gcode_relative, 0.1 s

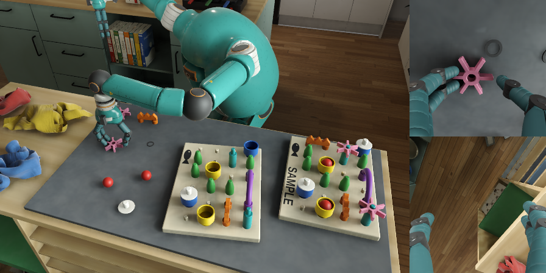R 364 -377 1057, 0 1 -100, 32 95 1, 126, tips 0 -75 146, 12 74 147, -12 74 147. L 575 150 887, 0 1 -100, -66 75 1, 54, tips 0 36 145, 12 -35 146, -12 -35 146. Base. Camera 820 1061 1661, -43 -63 -65, -82 57 -2

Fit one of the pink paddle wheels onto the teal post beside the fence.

T2 G91 G1 X-0.4 Y0.6 Z-1.9 A-0.1 B0.1 C-0.2 S44.9
